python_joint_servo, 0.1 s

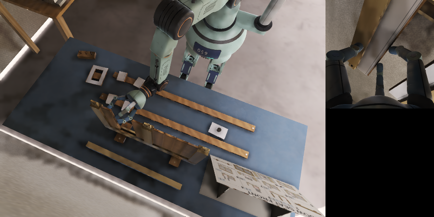R joints 20 65 107 2 -89 -88, 605 -252 201, 92 -39 3, 39 92 0, 61, tips 0 -51 147, 28 16 147, -28 16 147. Torso joints 301. Base. Camera 822 27 1026, -36 -12 -92, -38 92 3
arm.servo_j([0.358, 1.129, 1.865, 0.042, -1.548, -1.534])
arm.gripper.move(0.061)
arm.move_thumb(0.000, -0.051, 0.147)
arm.move_index(0.028, 0.016, 0.147)
arm.move_middle(-0.028, 0.016, 0.147)
torso.move(0.301)
base.move(0.000, 0.000, 0.000)

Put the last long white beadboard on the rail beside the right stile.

arm.servo_j([0.356, 1.122, 1.934, 0.043, -1.609, -1.532])
arm.move_middle(-0.028, 0.017, 0.147)
